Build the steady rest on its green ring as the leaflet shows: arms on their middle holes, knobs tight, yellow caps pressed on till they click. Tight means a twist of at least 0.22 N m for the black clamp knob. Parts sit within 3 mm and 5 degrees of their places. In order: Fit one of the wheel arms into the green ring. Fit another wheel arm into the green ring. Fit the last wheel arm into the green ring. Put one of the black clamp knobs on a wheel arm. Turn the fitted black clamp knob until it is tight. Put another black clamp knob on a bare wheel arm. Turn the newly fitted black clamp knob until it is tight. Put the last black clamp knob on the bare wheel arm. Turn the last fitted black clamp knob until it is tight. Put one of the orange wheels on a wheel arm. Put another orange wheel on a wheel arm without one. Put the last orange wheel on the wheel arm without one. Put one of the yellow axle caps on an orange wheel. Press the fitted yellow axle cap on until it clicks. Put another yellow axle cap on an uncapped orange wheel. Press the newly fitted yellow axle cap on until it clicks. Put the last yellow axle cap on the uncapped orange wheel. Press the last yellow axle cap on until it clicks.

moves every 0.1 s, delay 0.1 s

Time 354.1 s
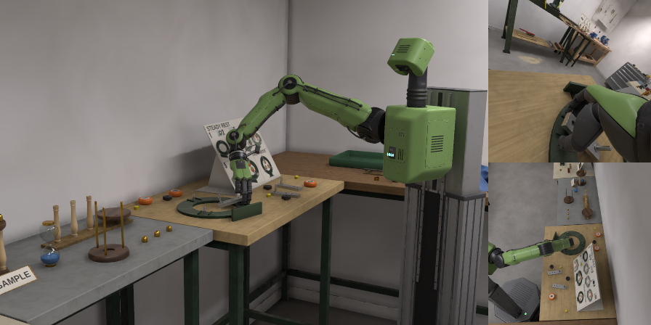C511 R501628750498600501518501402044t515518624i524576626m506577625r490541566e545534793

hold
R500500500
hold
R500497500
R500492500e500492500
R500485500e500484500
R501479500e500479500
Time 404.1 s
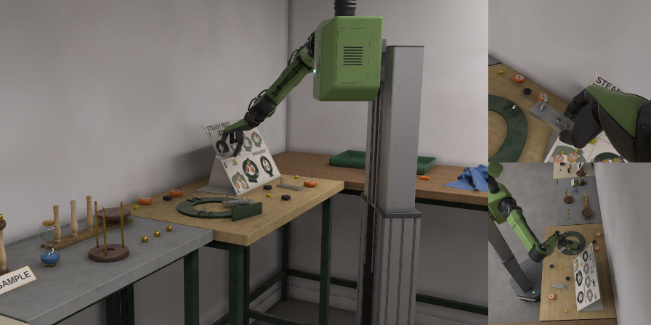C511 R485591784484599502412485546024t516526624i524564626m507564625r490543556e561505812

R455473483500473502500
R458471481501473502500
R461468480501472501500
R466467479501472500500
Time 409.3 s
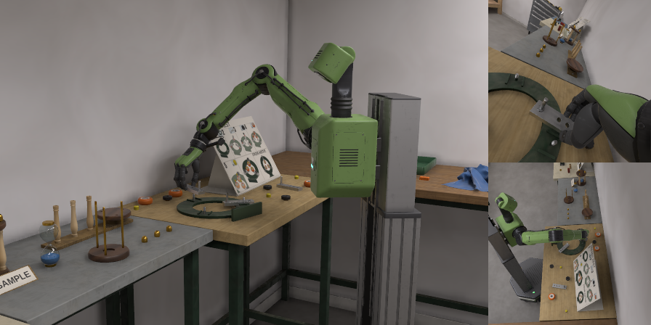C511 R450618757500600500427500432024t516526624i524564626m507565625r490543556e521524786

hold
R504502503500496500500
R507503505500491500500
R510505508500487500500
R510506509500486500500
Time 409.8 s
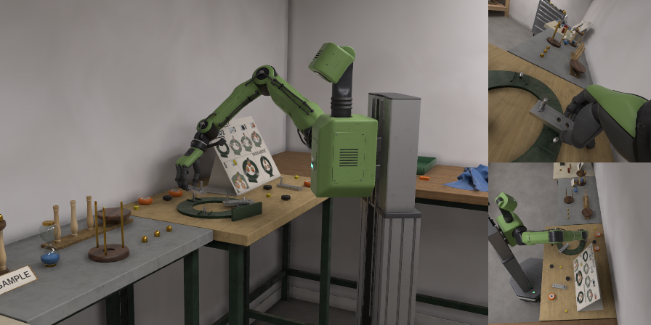C511 R451619758500600500431500427024t516526624i524564626m507565625r490543556e521525787

R507507506500491500500
R504506503
R502504500500500499500
hold
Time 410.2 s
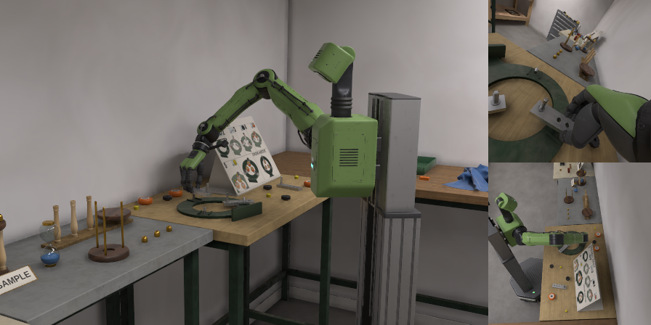C511 R454622761500600500442499419024t516526624i524564626m507565625r490543556e522529790

hold
hold
R499501500500501500500
R499503500500503500500
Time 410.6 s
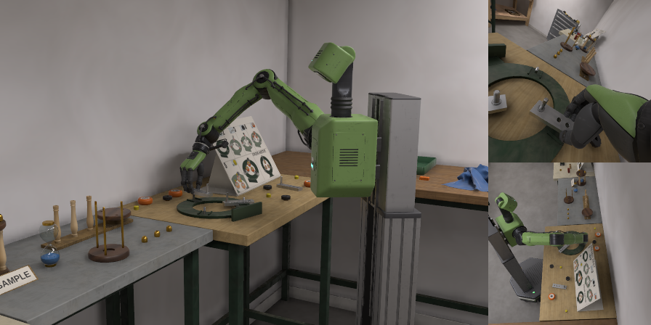C511 R455622761500600500441500419024t516526624i524564626m507565625r490543556e522529790

R500505500500504500500
R500505500500504500500
R500505500500504500500
R500505500500504500500
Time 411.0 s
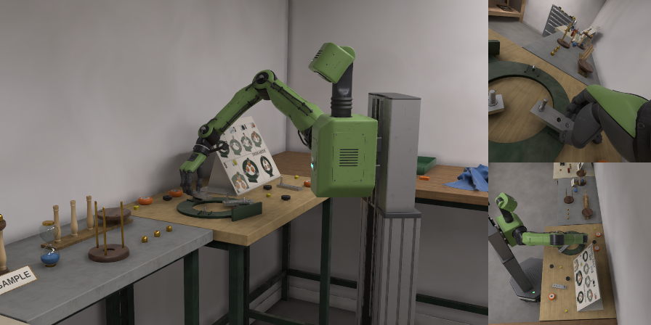C511 R454625761500600500437500423024t516526624i524564626m507565625r490543556e522529790

R500506500500504500500
R500506499500504500500
R500506499500504500500
R500506500500505500500
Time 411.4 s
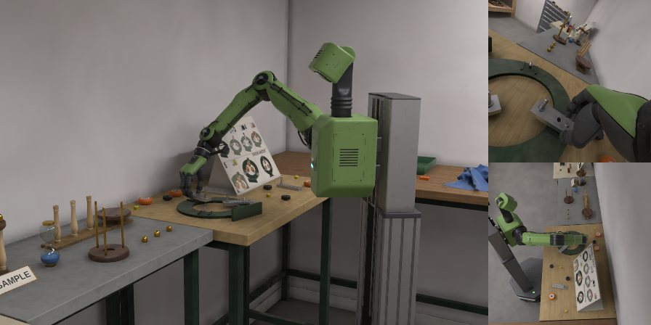C511 R454627761500600500432500427024t516526624i524564626m507565625r490543556e521530791

R500505500500505500500
R500504500500504500500
hold
R499500500500500500500
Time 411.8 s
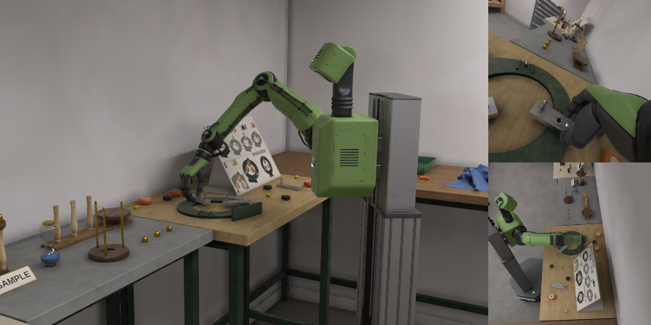C511 R454628761500600500427500431024t515525624i524564625m507564625r490543556e521531791

R500500500500498500500
hold
Rt505536485i497483494
hold
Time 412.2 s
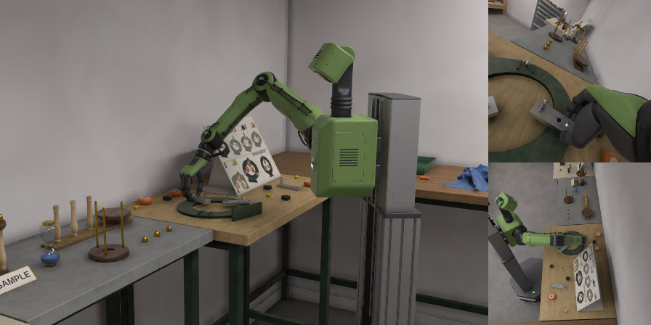C511 R454628761499600499429499430024t515526624i524564625m507565625r490543556e522531791

hold
Rt505534487i498483494
R500501500501499499500t502517496i499492498m499493498
Rt499500500i499500500m500500501
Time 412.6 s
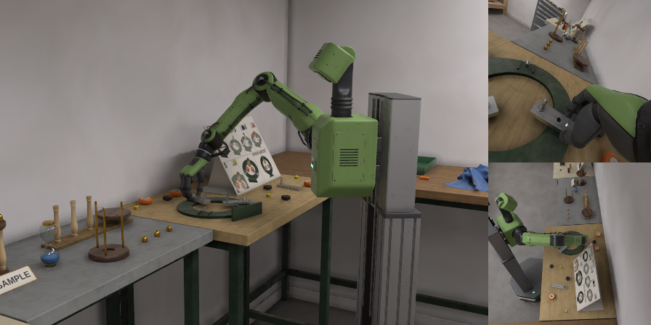C511 R454628761500600500429499430024t516526624i524564625m507565625r490543556e522531791

Rt499498500i499502500m500502500
R501499500500499500500t500498500i500503500m500503500
R500492500500494500500t500498500i500504500m500504500
R500483500500488500500t500493500i500509500m500508500r500499503
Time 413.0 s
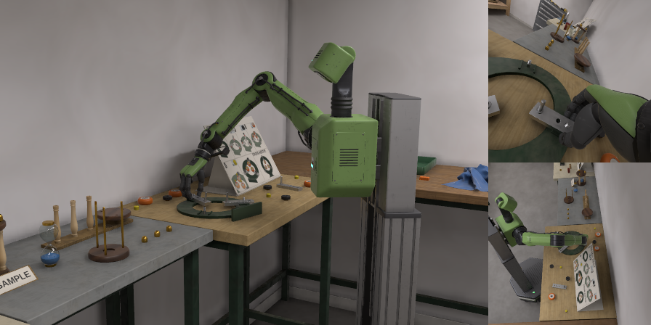C511 R454628761500600500431500428029t516522625i524567626m507567625r490543556e521531791

R500478500500486500500i500509500m500509500r500498506
R501479500500487500500t500496500m499507500r500497507
R500487500500492500500r500499506
R500496500r500500504
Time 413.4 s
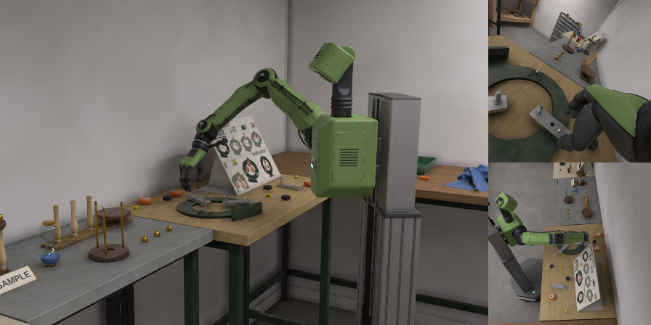C511 R454619761500600500445500416044t515517625i524576626m507576626r490540562e522528789

hold
hold
R497500504500503500500t499506500i500495500m500495500r500500501
R493501508500507500500
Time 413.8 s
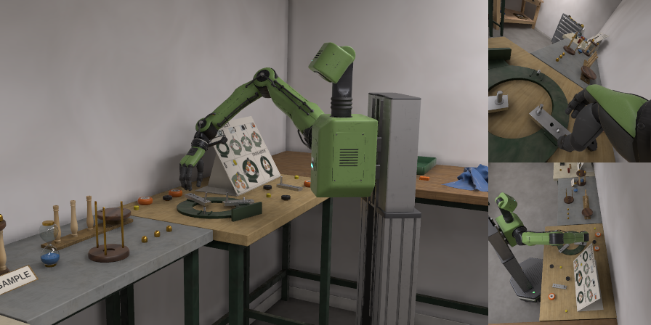C511 R454619761500600500446500416044t516517625i524576626m506576626r490541565e522527789

R490505511500511500500t500506500i500494500m500495500
R489509512500514500500t500505500i500494500m500494500
R493511507500512500500t500505500i500494500m500495500
R498510502500508500500t500505500i500494500m500494500
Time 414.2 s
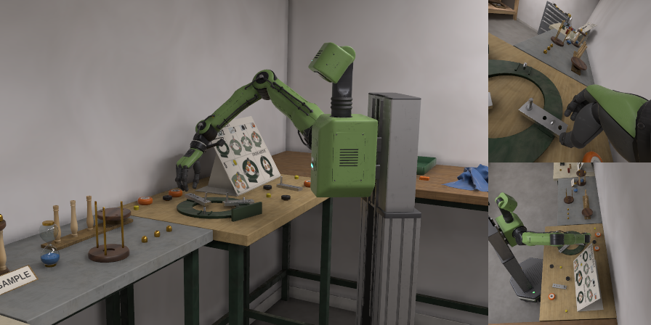C511 R450622766500600500432500426030t515524625i524569626m506569626r490541566e521529790

R500506500500504500500t500505500i500494500m500494500
R500502500t500505500i500494500m500494500
Rt500505500i500494500m500494500
Rt500506500i500494500m500494500
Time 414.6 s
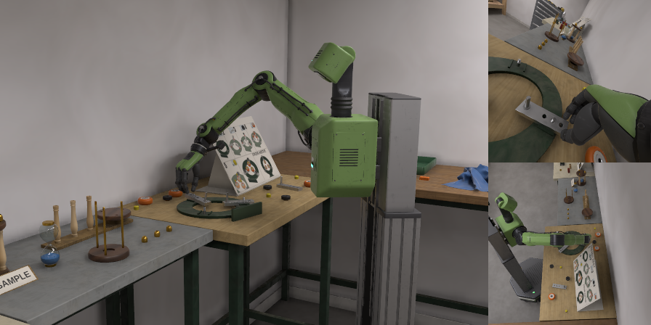C511 R450624766500600500428500430017t515530625i524561626m506562626r490541566e521530790

R500500499t500506500i500494500m500494500
R500501499500501500500t500506500i500494500m500494500
R500503500500502500500t500506500i500493500m500494500
R500505500500503500500t500506499m500495499
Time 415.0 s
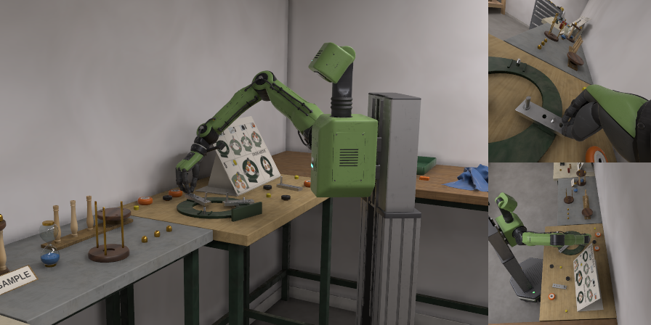C511 R450624766500600500428500431003t515537625i524554626m506555626r490541566e521530790

R500506500500504500500t500503499i499497499m500499499
R500506499500504500500t500507498i499496498m500496498r500500499
R500506499500504500500t501510497i498495498m500495498r500500497
R500505500500504500500t501509498i499497499
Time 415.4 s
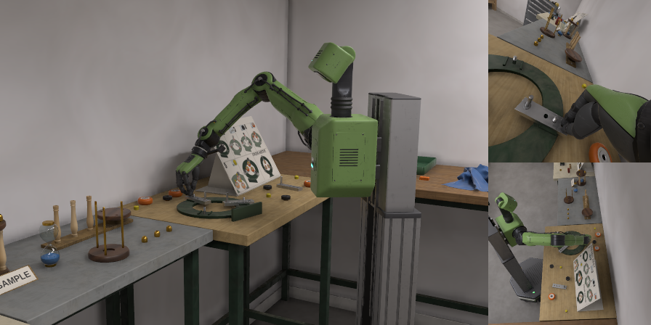C511 R450627766500600500424500435000t515540624i523548625m506551625r490541565e521531790

R500500500500500500500i500499499m500497499r500500497
Rt502513495i499497498m499495498r500500497
Rt502511496i499497498m499496498
Rt501510496i500498499r500500497
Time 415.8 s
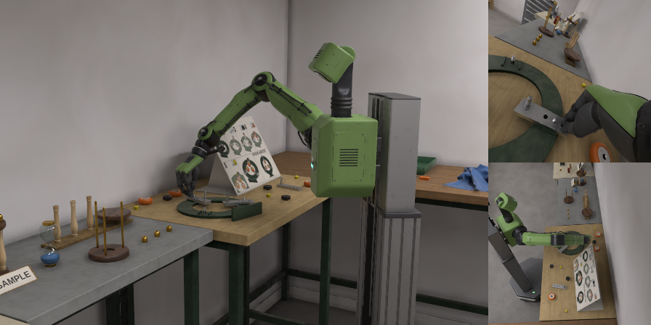C511 R450627766500600500423500436000t514541624i523548625m506549625r490541561e521531790

Rt501512496i500497499m500496498r500501497
Rt502512495i500497498
Rt501509496i500499499m500497498r500501498
Rt500502499i501503500m499500500r500501498
Rr500500501
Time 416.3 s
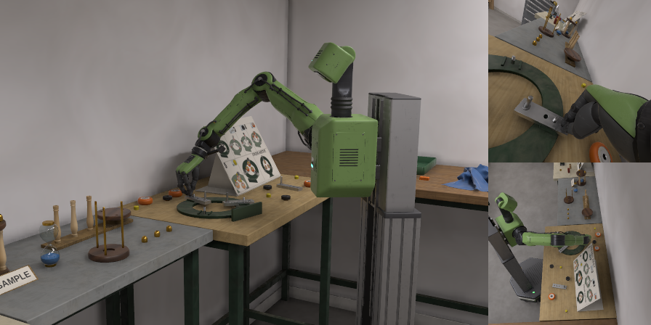C511 R450627766500600500423500436000t514541624i524547625m506549624r490542558e521531790

Rt500504499r500499502
R500498500500498500500t500503499i502506502m500501500r500499503
R500492500500494500500t500494500i502511502m501509501r500499503
R500485499500490500500t500479501i502524502m501524502r500499505
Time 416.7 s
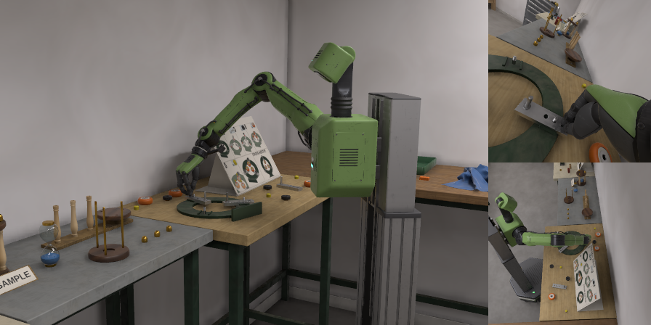C511 R450626766500600500425500434000t514541624i525550626m506551625r490541560e521531790

R501477497500486500500t500472501i501527500m500527501r500499506
R503476493500485500500i501523498m500519499
R505484489501489499500i498514498m500511499
R506493487501493498500
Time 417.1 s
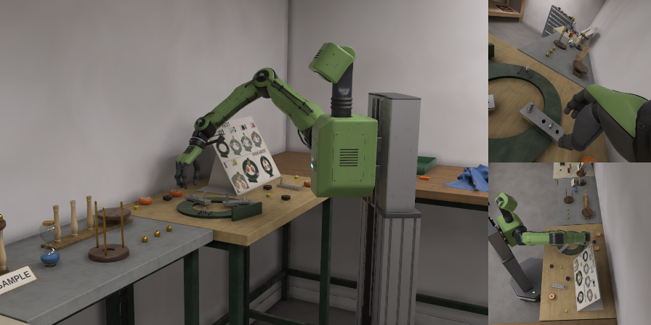C511 R450618764500600500438500422044t514517625i526575627m506576626r490540565e522528789

R504498492501497498500t501499500i498501500m500502500
hold
Ri500499500
hold
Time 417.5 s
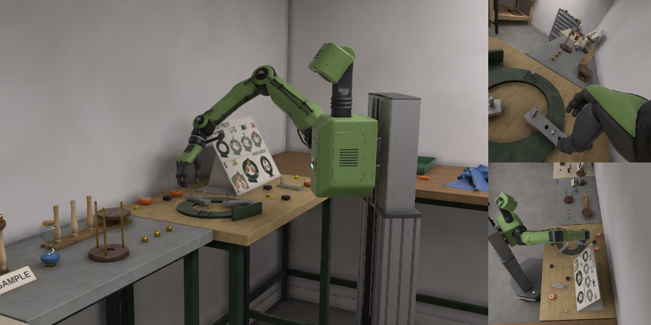C511 R452616761502600501443502418052t515513625i524580626m506580625r490540566e521525787

B498500499
R500500499 B491500494
B479500485
B465501475
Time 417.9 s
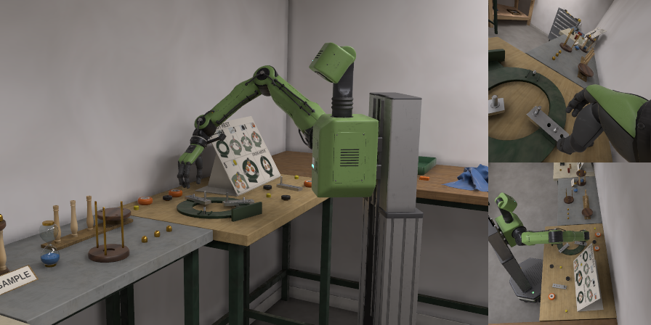C511 R455617763503600502442503419052t515513625i524580626m506580625r490540566e523525787

R505498501 B453501467
B445502462
R502499500 B440502459
B439502458
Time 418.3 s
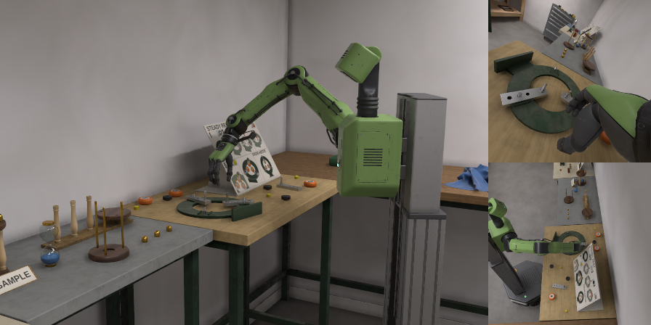C511 R485617777502600501433502425052t515513625i524580626m506580625r490540566e551525793

R500499500500500500500 B440502459
B445502461
B453502467
B463501475
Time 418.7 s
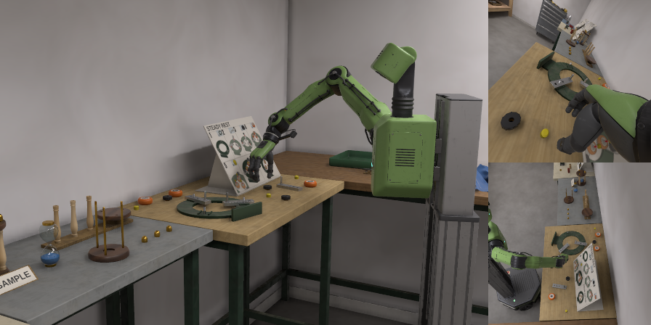C511 R522616789502600501425502434052t515513625i524580626m506580625r490540566e590525797

R497502499 B475501485
R497501498 B489500494
R497501499
hold
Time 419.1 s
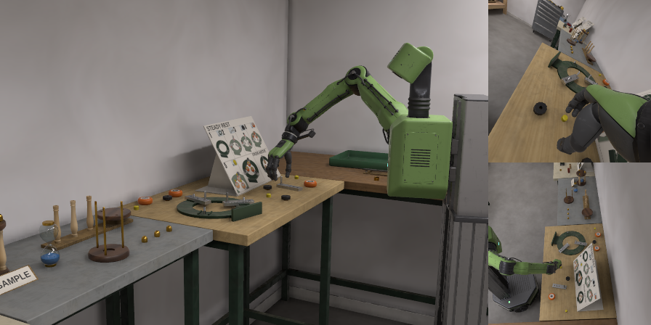C511 R535616791502600501422502437052t515513625i524580626m506580625r490540566e608525798

hold
hold
hold
hold
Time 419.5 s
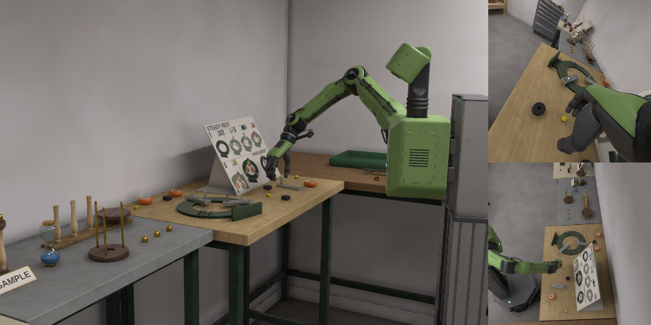C511 R535616791503600501422502437052t515513625i524580626m506580625r490540566e607525797

hold
R504500508500495501500
R509500518499489503500
R514501528499484502500
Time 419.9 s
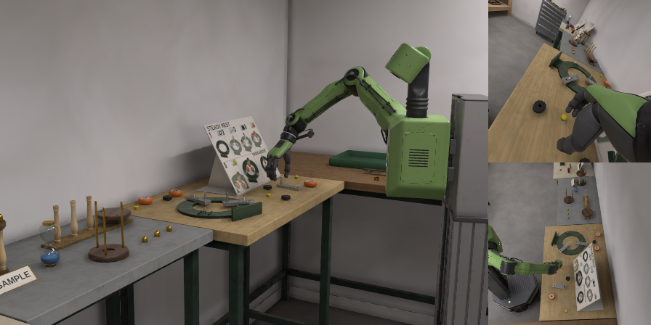C511 R535616794501600500426501433052t515513625i524580626m506580625r490540566e608526798

R518502535500481500500
R519501540500482500500
R520501542500485500500
R518501536500491499500
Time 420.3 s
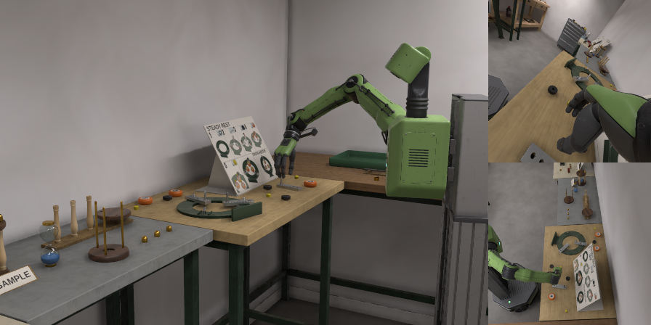C511 R543617809499600500445499416052t515513625i524580626m506580625r490540566e609533802

R513501527500496499500
R506500514501498499500
hold
R499499500
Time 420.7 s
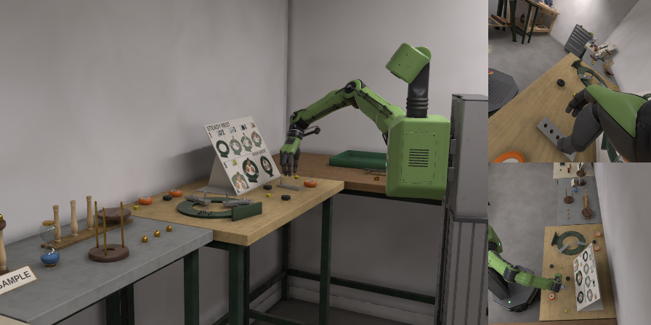C511 R548617819500600500451500413052t515513625i524580626m506580625r490540566e609538804

hold
R501501500500500500500
R505507498500495500500
R508515497500492500500
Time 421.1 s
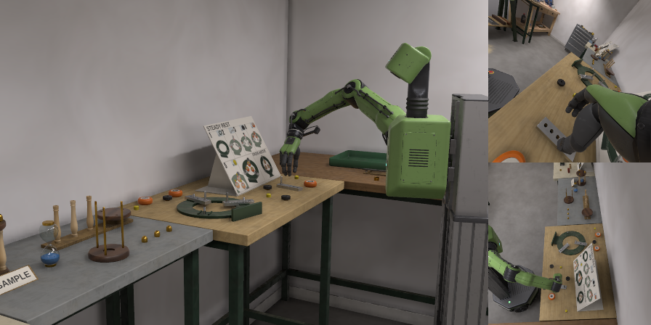C511 R548617819500600500452500412052t515513625i524580626m506580625r490540566e608538804

R506526497500503500500
R503533498500515500500
R502528500500517500500
R501517500500512500500
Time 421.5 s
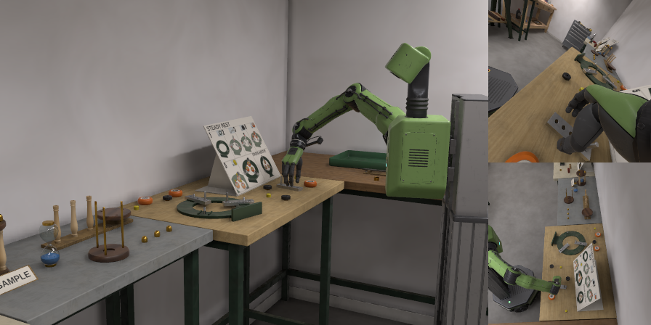C511 R551629818500600500445500417052t515513625i524580626m506580625r490540566e610542806

R499507500500506500500
R499502499
hold
R500500500500500501500
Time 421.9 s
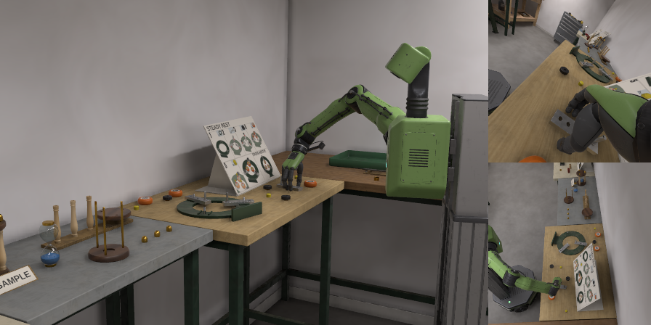C511 R551632818501600500438500422052t515513625i524580626m506580625r490540566e612543807

hold
R500500500500500500500
Rt500504500i500495500m500496500
Rt500505500m500495500
Ri500494500m500495500
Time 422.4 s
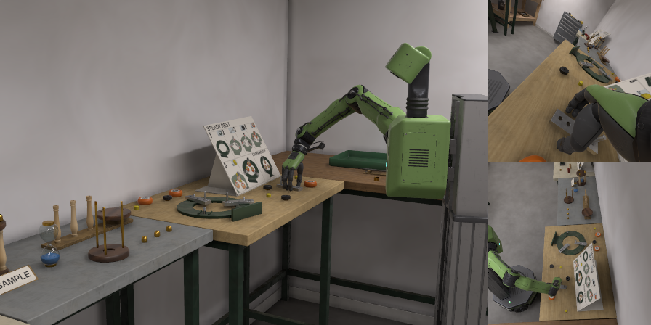C511 R551632818500600500438500422051t515513625i524579626m506580625r490540566e613544807

Rt500505500i500494500m500495500
Rt500505500i500493500m500495500
Rt500505500i500493500m500495500
Rt500505500i500493500m500495500
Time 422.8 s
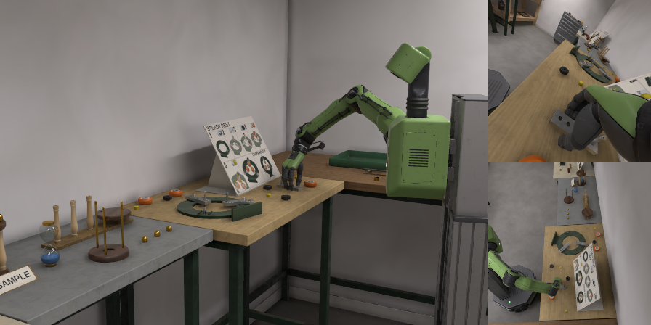C511 R551632818500600500438500422038t515519625i524571626m506573625r490540566e613544807

Rt500506500i500493500m500495500
Rt500506500i500493500m500495500
R500500500t500503499i499497499m500495500
Rt500501499m500495500
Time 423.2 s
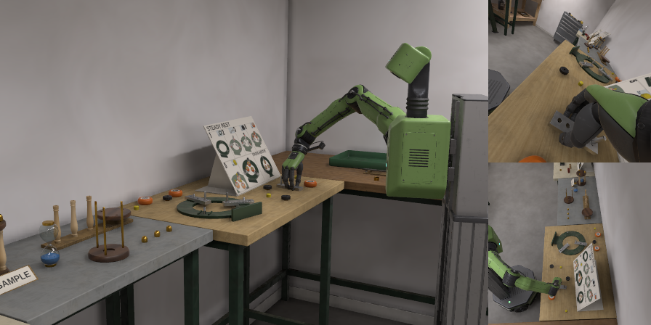C511 R551632818500600500438500422028t515523625i524565626m506567625r490540566e613543807

Rt500510498i499493498m500497499
Rt502524494i498487497m500492497r500500498
Rt504536487i498482494m499487493r500500497
Rt504539485i497480493m499485493
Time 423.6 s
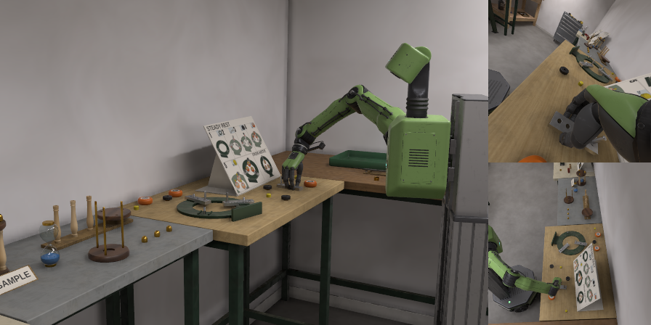C511 R551632818500600500438500422025t515524625i524564626m506564626r490540566e613544807

Rm499484492r500500497
Ri496479492r500500497
Rt505537485
Rr500500497
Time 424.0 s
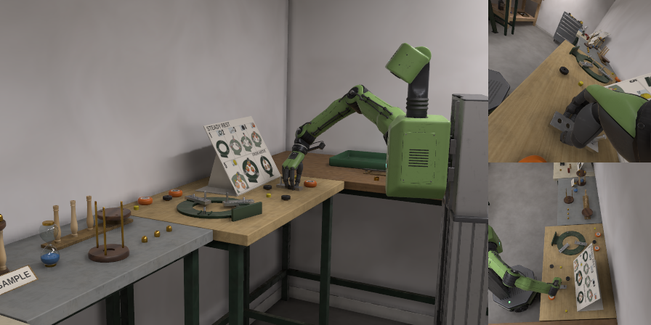C511 R551632818500600500438500422024t514525625i524563626m506564625r490540562e613544807

hold
R500497500r500501497
R500492500e500492500
R500486500e500485500
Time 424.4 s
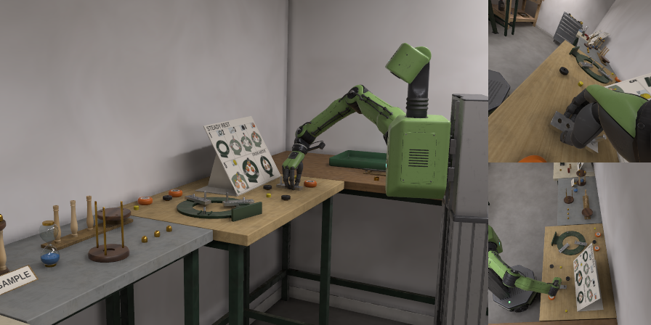C511 R551631818500600499438500422024t514525625i524563626m506564625r490541558e613544807

R500481499r500501499e500480500
R500477499e500479500
R500472499e500477500
R500472500t506537485r500501499e500476500
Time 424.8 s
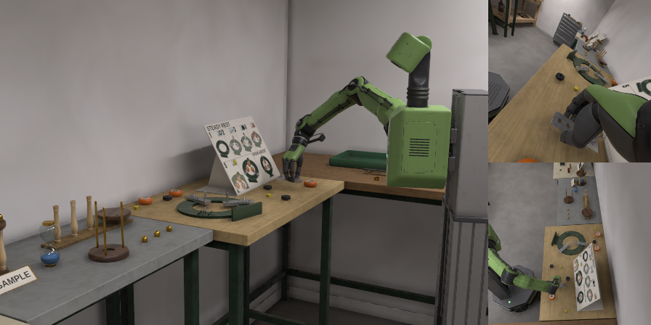C511 R551623818500600500438500422024t514525625i524563626m506564625r490542557e613536807

R500475500e500477500
R501476499e500478500
R501477499e500478500
R501476499e500478500
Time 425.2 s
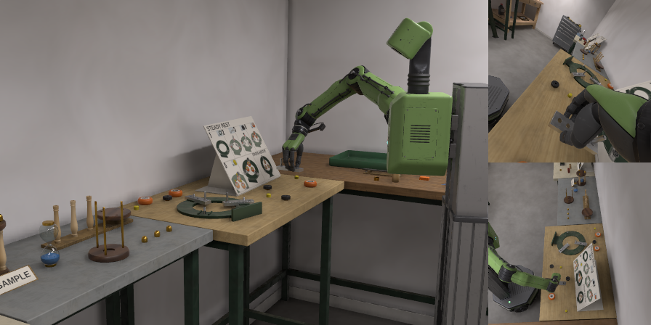C511 R551612818500600499438499421024t515525625i524564626m506564625r490543556e613525807

R501476499e500478500
R500477499e500478500
R500476499e500478500
R501477499e500478500
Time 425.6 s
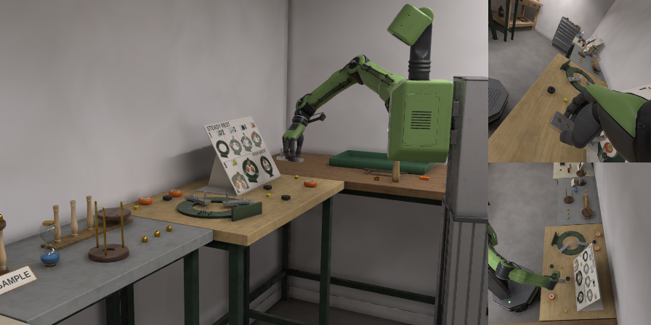C511 R550602818500600499438499422024t515525625i524564626m506564625r490543556e613515807

R501477500e500478500
R501476500e500478500
R501476500e500478500
R500477499e500478500
